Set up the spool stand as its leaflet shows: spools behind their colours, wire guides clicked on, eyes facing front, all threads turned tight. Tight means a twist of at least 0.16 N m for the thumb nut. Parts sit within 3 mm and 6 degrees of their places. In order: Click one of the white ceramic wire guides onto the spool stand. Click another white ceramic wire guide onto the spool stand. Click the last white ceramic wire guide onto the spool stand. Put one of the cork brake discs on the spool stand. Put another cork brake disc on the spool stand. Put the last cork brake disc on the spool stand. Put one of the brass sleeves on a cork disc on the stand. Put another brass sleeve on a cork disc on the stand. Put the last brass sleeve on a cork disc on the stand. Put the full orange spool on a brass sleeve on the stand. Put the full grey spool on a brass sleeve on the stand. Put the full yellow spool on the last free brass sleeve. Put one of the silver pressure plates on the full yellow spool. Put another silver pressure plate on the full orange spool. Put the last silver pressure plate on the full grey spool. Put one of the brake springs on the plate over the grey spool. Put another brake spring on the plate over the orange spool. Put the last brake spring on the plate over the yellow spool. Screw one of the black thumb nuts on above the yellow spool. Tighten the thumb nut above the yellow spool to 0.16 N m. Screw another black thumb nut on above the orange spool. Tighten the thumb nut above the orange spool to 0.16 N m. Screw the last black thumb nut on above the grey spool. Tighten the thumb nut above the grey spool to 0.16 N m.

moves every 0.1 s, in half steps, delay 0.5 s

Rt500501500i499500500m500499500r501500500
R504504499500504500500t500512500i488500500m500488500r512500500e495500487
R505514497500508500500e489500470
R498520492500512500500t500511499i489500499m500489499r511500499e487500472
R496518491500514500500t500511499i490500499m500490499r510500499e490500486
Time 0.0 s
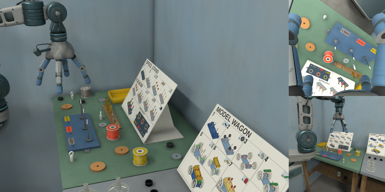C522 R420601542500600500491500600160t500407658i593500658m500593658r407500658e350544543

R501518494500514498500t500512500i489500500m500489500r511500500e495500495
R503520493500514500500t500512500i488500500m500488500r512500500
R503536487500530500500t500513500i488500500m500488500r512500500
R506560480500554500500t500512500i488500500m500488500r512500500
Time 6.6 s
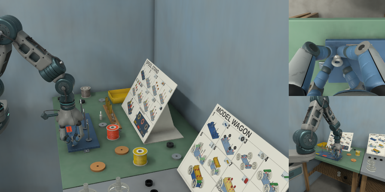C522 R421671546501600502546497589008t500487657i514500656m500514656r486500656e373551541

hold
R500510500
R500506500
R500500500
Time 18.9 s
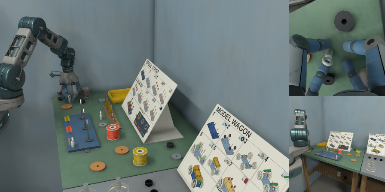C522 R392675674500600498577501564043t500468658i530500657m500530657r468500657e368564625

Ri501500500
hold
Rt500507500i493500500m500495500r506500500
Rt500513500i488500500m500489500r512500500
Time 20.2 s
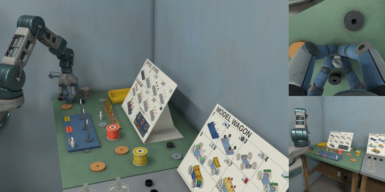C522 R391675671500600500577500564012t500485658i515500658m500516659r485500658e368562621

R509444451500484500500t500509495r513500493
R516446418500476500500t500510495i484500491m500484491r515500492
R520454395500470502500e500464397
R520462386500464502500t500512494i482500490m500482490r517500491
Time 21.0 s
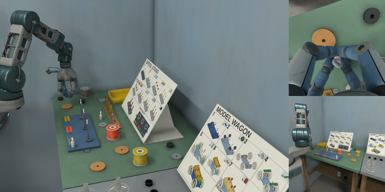C522 R393663658501600500567499574009t500487657i514500657m500515657r486500657e366555609

R521484382498460500500
R520498384498462500500
R518528401500468500500
R514556427500474500500
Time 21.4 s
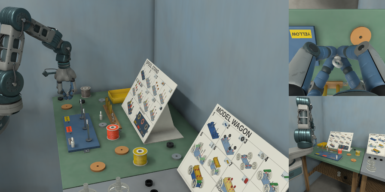C522 R398656634501600502543498590008t500488657i513500657m500515657r486500657e365549587

R509564459498484500500
R504556483498492500500
R501534494
hold
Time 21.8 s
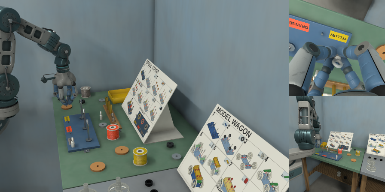C522 R403654609500600502515498599008t500488657i513500657m500515657r486500656e361546568

Rt500511494i483501490m500482490r517501490
Rt500509495i486501492m500485492r514501492
Ri486501492r514501492
Ri486501492r514501492
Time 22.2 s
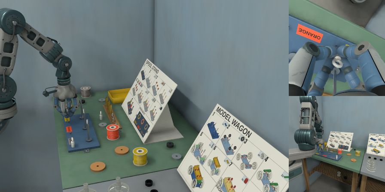C522 R404666601499600501504499600008t500488657i513500657m500515657r486500656e367548568

R500502500501500498500i486501492r514501492
R500506498503500497500
R499510496503500497500
R499512496
R500512498
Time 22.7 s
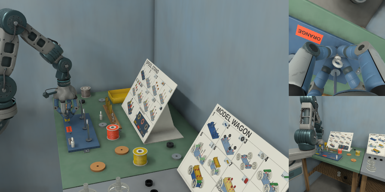C522 R404667601500600501504499600009t500487657i514500657m500515657r486500657e367548568

R500510500
R500510500
R500512500i486501492r514501492
R500514500i486501492r514501492
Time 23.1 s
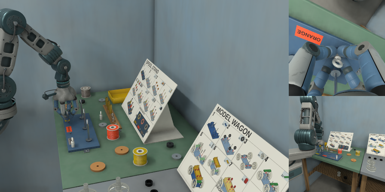C522 R404668601501600503504497600009t500487657i514500657m500515657r486500657e367548568

R500512500i486501492r514501492
R498510499i486501492r514501492
R498512499t500510495i484501492r515501492
R500516500t500512494i482501490m500481490r517501490
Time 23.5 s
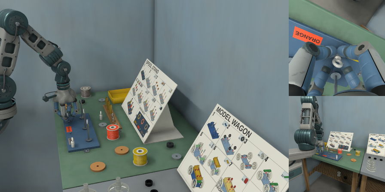C522 R404670601502600503504497600009t500487657i514500657m500515657r486500657e369549569

Rt500513493i480501488m500479488r520501488
R498510499t500514492
R498506499
R498502499i480500488
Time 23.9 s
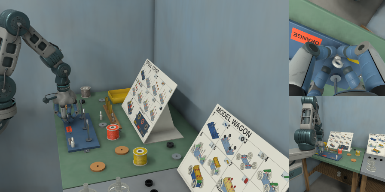C522 R404672601502600504504496600008t500488657i514500656m500515657r486500656e370549570

R498498499
R498494499
hold
hold
R500498500
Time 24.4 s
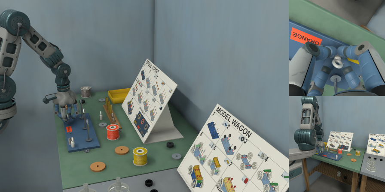C522 R404672601502600504504496600008t500488656i513500656m500515657r487500656e370550570

hold
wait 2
R500500500
hold
hold
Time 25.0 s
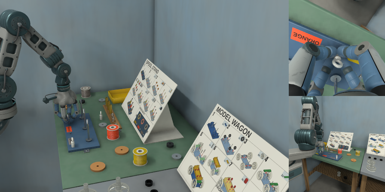C522 R404672601502600503504497600008t500488656i513500656m500515657r486500656e370550570

hold
Rt500511494i482500490m500481489r517500490
R500498500t500505498i492500496m500492496r507500496
R498496499t500499500i501500500m500501500r499500500
R498494499t500497500i503500500m500503500r497500500
Rt500496500i504500500m500504500r496500500
R500498500t500485500i514500500m500514500r486500500
Rm500512500
Rm500508500r491500500
hold
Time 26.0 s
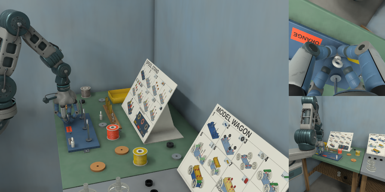C522 R404672601502600503504497600012t500486657i515500657m500517657r484500657e370549570

hold
hold
Rr500500501
R500498500t500500501
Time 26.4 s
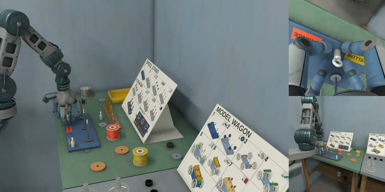C522 R404672601502600503504497600037t500473657i527500657m500528657r472500657e370549570

R500476500
R500446500
R505414503500502500500i500500501
R514392507500504500500
R537390516499508502500
R561400525499512502500
R586432535497516503500
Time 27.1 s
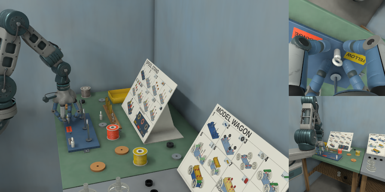C522 R404670601501600503504497600040t500471658i529500657m500529657r471500658e368549569

R600464542497518503500
R610498546496516501500
R610524546498516500500
R591556536498516500500
